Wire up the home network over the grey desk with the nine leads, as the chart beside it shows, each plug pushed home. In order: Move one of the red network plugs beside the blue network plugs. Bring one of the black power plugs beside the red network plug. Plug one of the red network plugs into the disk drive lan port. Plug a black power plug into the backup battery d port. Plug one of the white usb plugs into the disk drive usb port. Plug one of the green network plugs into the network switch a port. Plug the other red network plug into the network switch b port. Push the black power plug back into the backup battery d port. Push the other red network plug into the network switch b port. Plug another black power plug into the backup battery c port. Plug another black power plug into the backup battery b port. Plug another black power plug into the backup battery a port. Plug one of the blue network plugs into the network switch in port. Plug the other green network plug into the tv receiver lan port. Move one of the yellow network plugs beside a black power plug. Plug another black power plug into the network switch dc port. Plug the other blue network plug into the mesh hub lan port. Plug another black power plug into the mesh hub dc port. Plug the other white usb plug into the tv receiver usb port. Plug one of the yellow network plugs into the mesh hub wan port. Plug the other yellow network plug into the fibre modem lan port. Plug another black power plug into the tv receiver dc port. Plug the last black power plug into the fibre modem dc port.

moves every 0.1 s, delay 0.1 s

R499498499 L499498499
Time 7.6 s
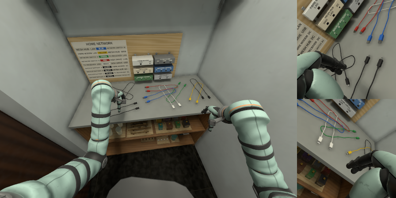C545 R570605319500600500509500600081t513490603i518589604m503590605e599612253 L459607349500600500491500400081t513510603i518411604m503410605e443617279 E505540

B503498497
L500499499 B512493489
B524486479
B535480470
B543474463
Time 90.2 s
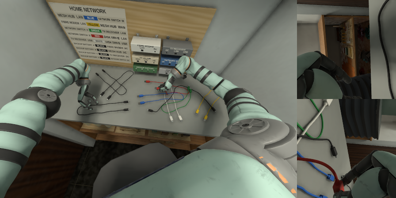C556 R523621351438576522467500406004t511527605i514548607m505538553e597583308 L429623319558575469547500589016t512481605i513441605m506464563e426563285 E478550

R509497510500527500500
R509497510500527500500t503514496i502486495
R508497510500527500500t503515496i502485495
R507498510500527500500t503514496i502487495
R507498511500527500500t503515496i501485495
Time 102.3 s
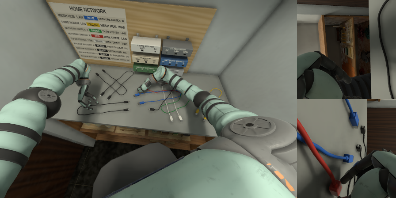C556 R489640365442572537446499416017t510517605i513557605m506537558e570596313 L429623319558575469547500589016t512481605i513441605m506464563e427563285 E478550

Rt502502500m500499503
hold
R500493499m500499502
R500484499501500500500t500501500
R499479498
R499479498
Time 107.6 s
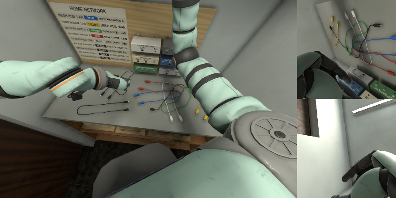C556 R476457345413478545496413451016t512519605i513559605m506536562e536554331 L476574323497550587407466516016t512481605i513441605m506464563e390531264 E478550

B496490469
B494485456
L505498499 B492481445
B490478436
B490477431
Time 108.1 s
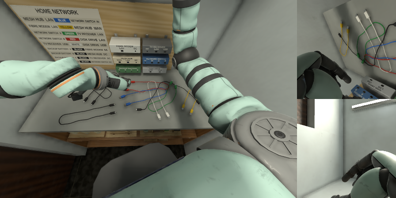C556 R476457345413478545496413451016t512519605i513559605m506536562e532554331 L476574323497550587407466516016t512481605i513441605m506464563e388531261 E478550

B490477430
B490477432
B490479438
B492482446
B494486457
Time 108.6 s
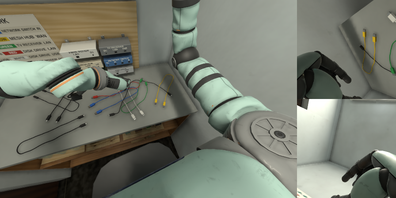C556 R476457345413478545497413451016t512519605i513559605m506536562e532554331 L476574323497550587407466516016t512481605i513441605m506464563e387531261 E478550

B496490471
B498495486
hold
hold
hold
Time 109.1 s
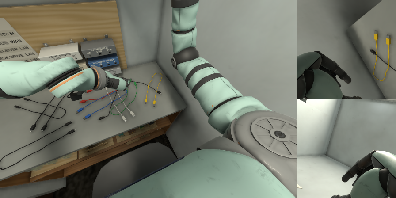C556 R475457345413478545496413451016t512519605i513559605m506536562e535554331 L475574323497550587407466516016t512481605i513441605m506464563e389531264 E478550

hold
hold
R502499499 L502500499
R500504500e495507500 L500504499e497525503
R498512500e492515502 L499511500e495547506
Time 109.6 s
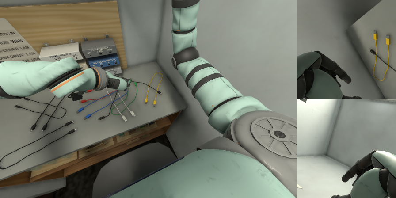C556 R476457346413478545496413450016t512519605i513559605m506536562e535554331 L476575323497550587408466516016t512481605i513441605m506464563e390531264 E478550

R497519501e490522504 L498518500e496556508
R498523501499500500500e490526505 L499523501500500500500e497558509
R500526501e490530505 L501526500e499558509
R501522499500500500500e490527505 L501522499500500500500e500549508
R501518497e491522506 L501518499e500539508
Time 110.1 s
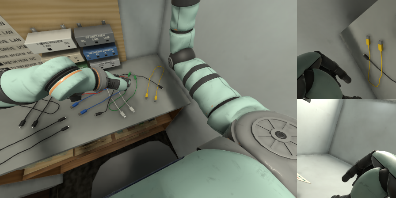C559 R477459342413479545496413452016t512519605i513559605m506536562e534555327 L478576318497551586407466517016t512481605i513441605m506464563e391549263 E478550

R501517497e492522506 L501518498e500536509
R500518498e492523507 L501519498e500536509
R500518499e491522507 L500518499e500535509
R500519499e491523507 L500519500e501536510
R501519498e490523507 L501519499e502537511
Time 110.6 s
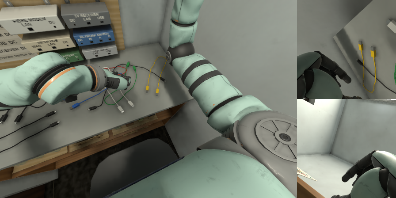C562 R481456335413479546495413452016t512519605i513559605m506536562e532554323 L481573311498551586408466518016t512481605i513441605m506464563e394555262 E478550

R501517497e490522507 L501517498e502535511
R501516496e489520507 L501516498e502534511
R502515495e488519507 L501515498e503533512
R502510495e488514508 L501511498501500500500e503529514
R502503494501500501500e489507505 Le504522512
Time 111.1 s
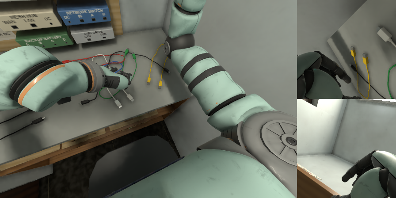C566 R485451326414479546495413452016t512519605i513559605m506536562e530550319 L485568303498551586408466518016t512481605i513441605m506464563e398559261 E478550

R502498495e493502501 L501499498
R502496495501500500500
hold
hold
hold
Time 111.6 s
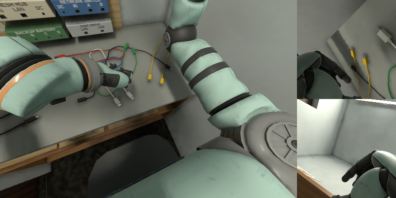C566 R486447322414478546495413450016t512519605i513559605m506536562e528547319 L486564301498550587408466518016t512481605i513441605m506464563e400560263 E478550

E507496
L500499499 E529482
E562463
E593445
E611435
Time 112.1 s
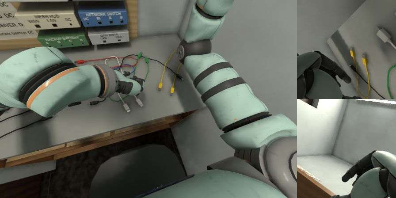C562 R501448322422478559488413452016t512519605i513559605m506536562e541548311 L497565300512550586412466532016t512481605i513441605m506464563e407561276 E487545

E611434
E592445
E559465
hold
hold
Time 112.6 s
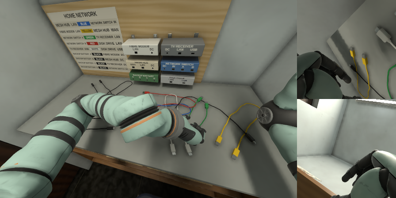C545 R542453307458479588467413463016t512519605i513559605m506536562e573553279 L529570290550550571436466569016t512481605i513441605m506464563e437566309 E515528

hold
hold
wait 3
L500499498
L501500496500502500500
L503500492498505500500e499502499
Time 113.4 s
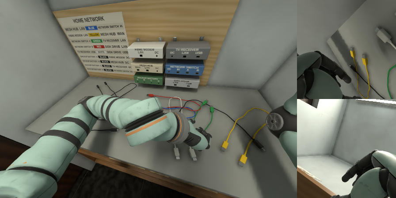C544 R544453306459479589466413464016t512519605i513559605m506536562e575553277 L530571288552550569438466571016t512481605i513441605m506464563e439567310 E517527

L504501488497508500500e498499500
L505502483495511500500e498497501
L505502479493513500500e498496501
L505500476491514499500e497495500
L506498472488515498500e496495500
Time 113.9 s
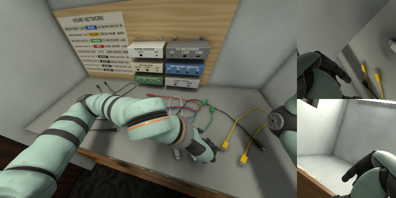C545 R544453306459479589466413464016t512519605i513559605m506536562e574553277 L533572279563556554453473584016t512481605i513441605m506464563e439565311 E517527

L505496470485516497500e496494501
L505492469482515496500e496493501
L505486470479513494500e496492501
L506479473475511492500e495491501
L508473478472507491500e495491501
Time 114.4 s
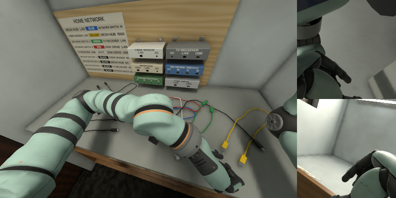C544 R544454306459479589466413464016t512519605i513559605m506536562e574554277 L537568262578561515476507597016t512481605i513441605m506464563e438560312 E517527

L511467488470501490500e495491501
L514463499468495489500e495492501
L517463513467489489500e495493500
L520465528467483491500e496494500
L521470544468476493500e496495500
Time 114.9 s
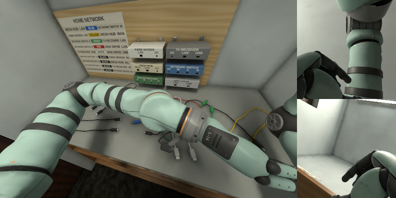C544 R544454306459479589466413464016t512519605i513559605m506536562e575554277 L545549262589545490476564573016t512481605i513441605m506464563e435552312 E517527

L519480559470469495500e495495500
L514492571473464498500e494493499
L506504579476461503500e494491499
L495517582480458508500
L482528581483457512500
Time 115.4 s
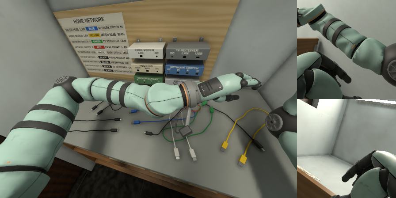C544 R544454306459478589466413464016t512519605i513559605m506536562e575554277 L552545301585546524451587508016t512481605i513441605m506464563e433546312 E517527

L470534574485458516500
L459538565487459520500
L451539554489462524500
L445536542490465526500
L441532530491469527500
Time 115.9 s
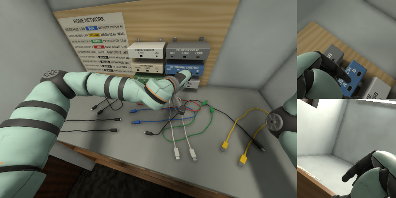C544 R544454306459479589466413464016t512519605i513559605m506536562e575554277 L530567339531578555442561446016t512481605i513441605m506464563e429540311 E517527

L441527521491473528500
L445520513491477527500
L450514506491481525500
L455509501492485523500
L461505498493488521500
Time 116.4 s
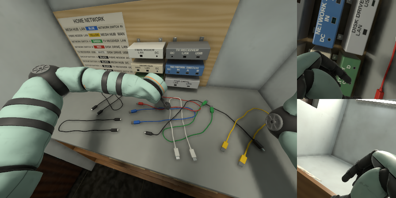C544 R544454306459479589466413464016t512519605i513559605m506536562e575554277 L497581347468585541452523415016t512481605i513441605m506464563e426535310 E517527

L468502497493491518500
L475501497494493514500e501498500
L482499497496495511500e502502501
L488498498497496507500
L494498498498498503500
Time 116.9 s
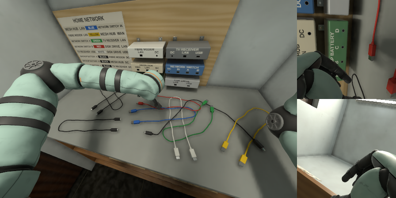C545 R544453306459479589466413464016t512519605i513559605m506536562e575553277 L482582345441576527461502408016t512481605i513441605m506464563e425532309 E517527

hold
L500498498500500501500
L500498499
hold
L500501499
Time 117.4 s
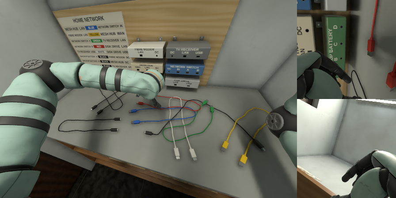C545 R544453306459479589466413464016t512519605i513559605m506536562e575553277 L481581345439575525462500408016t512481605i513441605m506464563e425531309 E517527

L500509499
L500518499501499501500
L499526499501499502500
L500530499
L500527499
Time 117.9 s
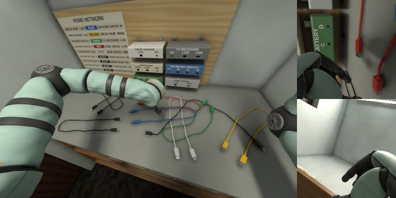C545 R544453306459479589466413464016t512519605i513559605m506536562e575553277 L481591345437574525463500407016t512481605i513441605m506464563e427536310 E517527

L500521499
L500515498
L500509498
hold
hold
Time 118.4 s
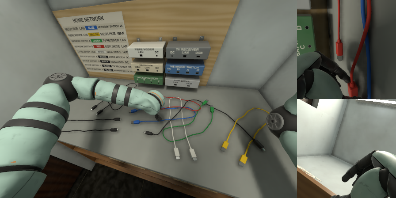C545 R544453306459479589466413464016t512519605i513559605m506536562e575553277 L481601345438574525463500407016t512481605i513441605m506464563e429542311 E517527

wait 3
L501498499
hold
hold
L499498498501499501500t500497500i500502500
Lt500494500i500505500
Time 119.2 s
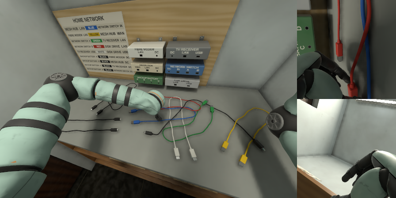C545 R544453306459479589466413464016t512519605i513559605m506536562e575553277 L481601345438574525463500407016t512481605i513441605m506464563e429543311 E517527

Lt500494500
Lt500495500i500505500
Lt500495500i500505500
Lt500495500i500505500
Lt500495500i501506500
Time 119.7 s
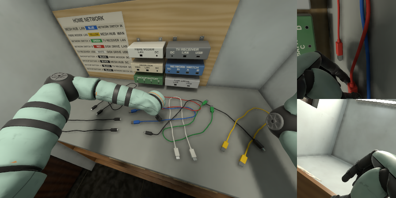C545 R544453306459479589466413464016t512519605i513559605m506536562e575553277 L481601345437573525463500407006t513474605i513447606m506464563e429542311 E517527

L499497499t500497499i500503499
L499489499t501493497i501507497m500500498
L501480499500502500500t501489496i502510496m500500497
L506474498500507500500t501489496i502511496
L511471498501512501500m500500497
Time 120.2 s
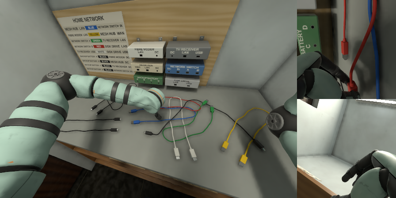C545 R544453306459479589466413464016t512519605i513559605m506536562e575553277 L481597345437573526462500407003t513472604i513449605m506464561e428540311 E517527

L515474499501518501500m500500497
L519478499501524501500
L520482499501525501500m500500497
L522485498501525501500
L523488496501526501500
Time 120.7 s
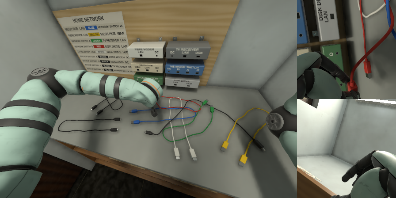C545 R544453306459479589466413464016t512519605i513559605m506536562e575553277 L490584346449572548432500427003t513472604i513449605m506464557e423537309 E517527

L524491494501526501500m500500498
L525494493501526500500e494502498
L526496493501526500500
L526497493501526500500m500499498
L526499493501526500500
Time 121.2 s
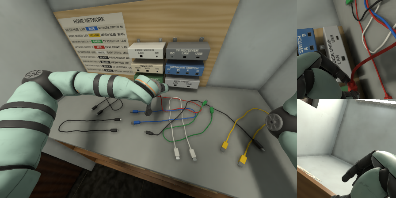C544 R544454306459478589466413464016t512519605i513559605m506536562e575554277 L505581345477570568405500468003t513472604i513449605m506463554e420538309 E517527

L526499495501526500500
L526500497501526500500
L524503501501524499500
L521506506500520499500
L514510511500512499500
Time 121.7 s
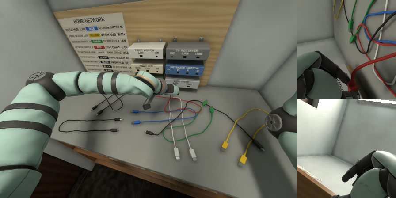C544 R544454306459479589466413464016t512519605i513559605m506536562e575554277 L520581343511568572401499516003t513472604i513450605m506462553e421540309 E517527

L508513514
L505512513
L503509510
L501504505
hold
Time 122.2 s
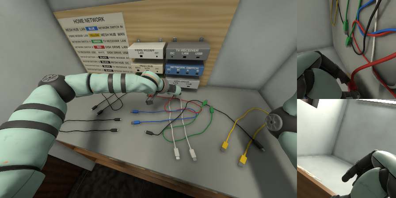C544 R544454306459479589466413464016t512519605i513559605m506536562e575554277 L526588350519568571404500526003t513472604i513450605m506462553e425543310 E517527

hold
hold
hold
hold
hold
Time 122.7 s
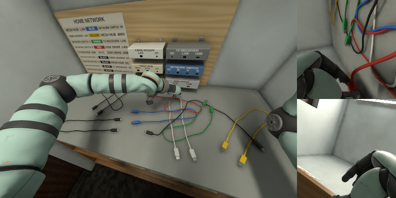C544 R544454306459479589466413464016t512519605i513559605m506536562e575554277 L526588351519568571403500526003t513472604i513449605m506462553e425543311 E517527

hold
hold
L501499503502500499500
L502499507504500498500
L502499507504499497500
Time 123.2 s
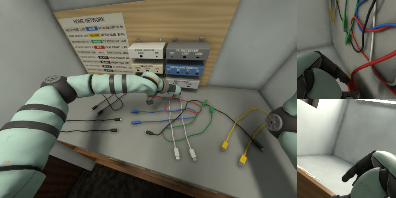C544 R544454306459479589466413464016t512519605i513559605m506536562e575554277 L526588352520566572403500526003t513472604i513450605m506462553e425544311 E517527

L501498507503499497500
L501498506502499498500t502490497
L502498505
L502498504
L501498502
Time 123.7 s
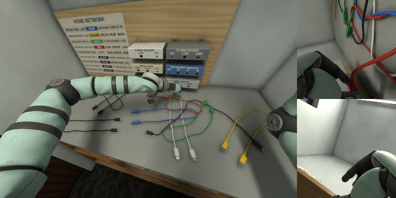C544 R544454306459479589466413464016t512519605i513559605m506536562e575554277 L527588356521563575403503525003t513472604i513450605m506462553e426547311 E517527

L501498501
L501499501
L500499502
L500498501
L500498501
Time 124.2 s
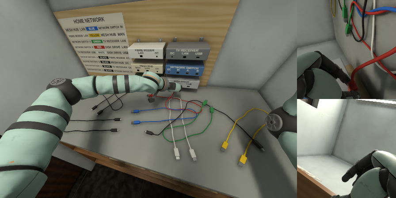C544 R544454306459479589466413464016t512519605i513559605m506536562e575554277 L528588358521563575403503525003t513472604i513450605m506462553e427547311 E517527

hold
L500499500
hold
Lt502486496i502513496m500500501
L500499501t503477491i504522491
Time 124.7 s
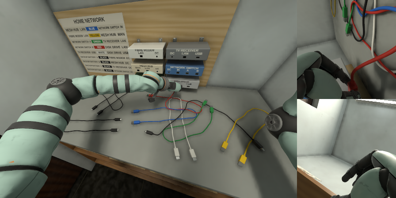C544 R544454306459479589466413464016t512519605i513559605m506536562e575554277 L528588358521563575403503525003t514472604i513450605m506462553e427547311 E517527

L500499502t503471486i505527485
L499499503t503472486i506528485
L499499504t503471486i506529485
L499499505i506528485m500500499
L500499504
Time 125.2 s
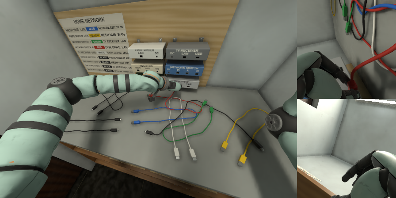C544 R544454306459478589466413464016t512519605i513559605m506536562e575554278 L528588359521563575403503525002t514471604i513450605m506463553e428546312 E517527

L499499505e504496501
L499499506
hold
hold
hold
L499500505t502470485i506530483
